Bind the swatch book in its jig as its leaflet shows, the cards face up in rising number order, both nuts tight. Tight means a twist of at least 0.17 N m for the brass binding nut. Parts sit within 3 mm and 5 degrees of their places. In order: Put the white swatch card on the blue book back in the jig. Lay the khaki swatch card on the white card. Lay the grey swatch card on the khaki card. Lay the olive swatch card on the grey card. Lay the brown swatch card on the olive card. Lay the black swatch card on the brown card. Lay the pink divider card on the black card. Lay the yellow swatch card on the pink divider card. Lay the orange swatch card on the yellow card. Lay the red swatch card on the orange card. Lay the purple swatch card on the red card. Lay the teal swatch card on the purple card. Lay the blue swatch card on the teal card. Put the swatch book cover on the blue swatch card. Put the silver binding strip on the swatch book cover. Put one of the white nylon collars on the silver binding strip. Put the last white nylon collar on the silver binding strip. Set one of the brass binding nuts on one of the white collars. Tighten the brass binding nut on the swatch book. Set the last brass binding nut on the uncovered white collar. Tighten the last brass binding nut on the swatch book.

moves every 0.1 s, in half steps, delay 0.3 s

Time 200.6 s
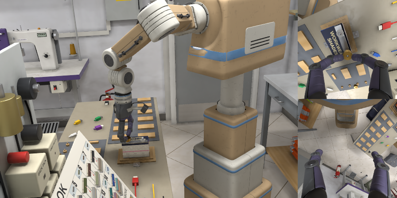C522 R540522623500600500421500439126t500426646i500574647e597480634 L474632489500600500466500406018t500518630i500484631e507526464

L503498501501608502500
L502498499499610503500e490490506
L502498499500608500500
L503498501500606500500e490492506
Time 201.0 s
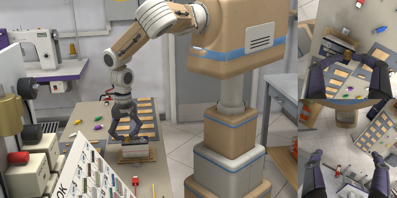C522 R540522623500600500421500439126t500426646i500574647e597480634 L474632489500600500409501459018t500518630i500484631e505524465

L503498501500608500500
L503498501501608502500
L503498501501608502500e493494504
L501498502501608502500
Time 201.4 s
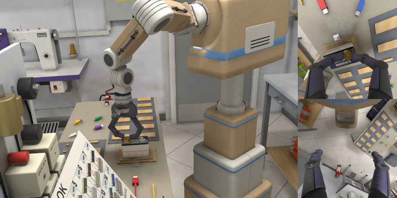C522 R540522623500600500421500439126t500426646i500574647e597480634 L474632489501600500407501537018t500518630i500484631e503521467

L503498501500606500500
L503498501500608500500e491496505
L503498501500608500500
L503498501500602500500
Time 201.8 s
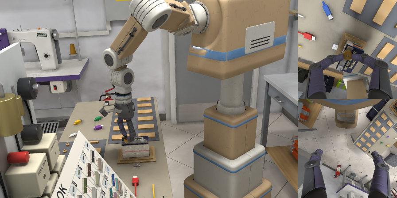C522 R540522623500600500421500439126t500426646i500574647e597480634 L474632489500600500462500592018t500518630i500484631e502519468

L503498501500564500500
hold
L503498501501504502500
hold
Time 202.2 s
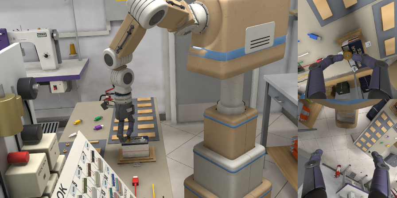C522 R540522623500600500421500439126t500426646i500574647e597480634 L474632489500600499538500592018t500518630i500484631e499517470

hold
L503498501500496500500t500495498i500507497
L503498501500490500500t500498499i500503499
L504498502502480499500t500501500i500499500
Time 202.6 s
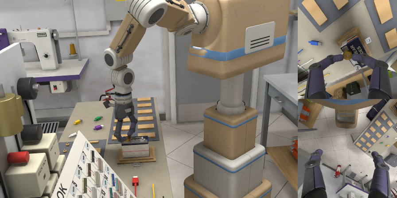C522 R540522623500600500421500439126t500426646i500574647e597480634 L474632489500600500548500588018t500518630i500484631e500516470

L503498501502466499500t500504500i500497500
L503498501500436500500t500505500i500496500e504512495
L503498501498406501500
L503496498500390500500i500497500
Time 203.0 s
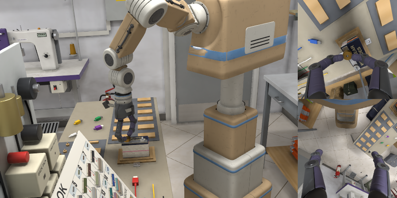C522 R540522623500600500421500439126t500426646i500574647e597480634 L474632489500600500541500591018t500518630i500483631e500516470

L503496498500388500500e509514492
L503498498500386500500
L503498501500386500500
L503496501500388500500t500499500e506514494
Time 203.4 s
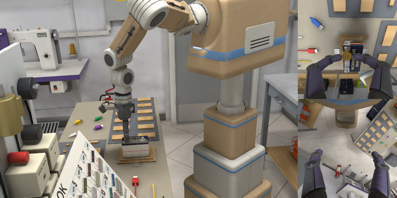C522 R540522623500600500421500439126t500426646i500574647e597480634 L474632489500600500480500598027t500522630i500479631e501518469

L503496501500386500500
L502498499500388500500
L502498499500390500500e508516493
L503496501500388500500
